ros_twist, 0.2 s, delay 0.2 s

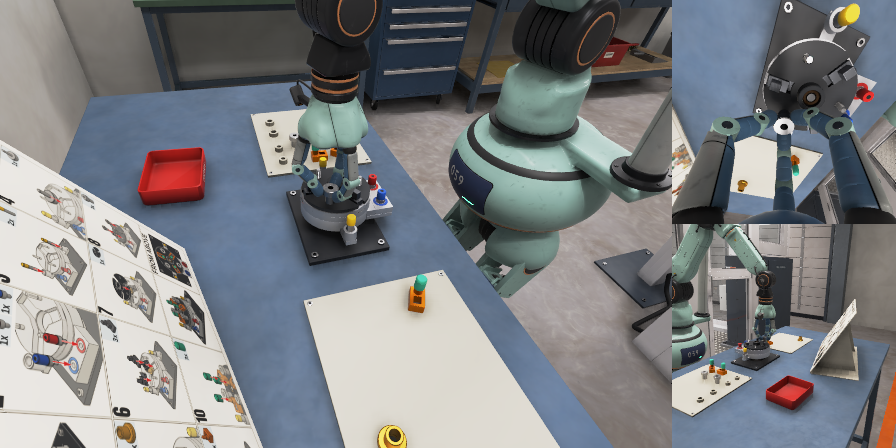R 423 104 107, 0 0 -100, -98 18 0, 19, tips 0 -17 146, 15 8 146, -15 9 146. Base. Camera 565 538 453, -25 -69 -68, -95 30 4

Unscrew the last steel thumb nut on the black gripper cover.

twist: {linear: {x: 0.000, y: 0.000, z: 0.000}, angular: {x: 0.00, y: 0.00, z: -0.24}}
gripper: {position: 0.028}
thumb: {thumb_x: 0.000, thumb_y: -0.024, thumb_z: 0.002}
index: {index_x: 0.019, index_y: 0.008, index_z: 0.002}
middle: {middle_x: -0.019, middle_y: 0.013, middle_z: 0.001}
cmd_vel: {linear: {x: 0.000, y: 0.000}, angular: {z: 0.00}}
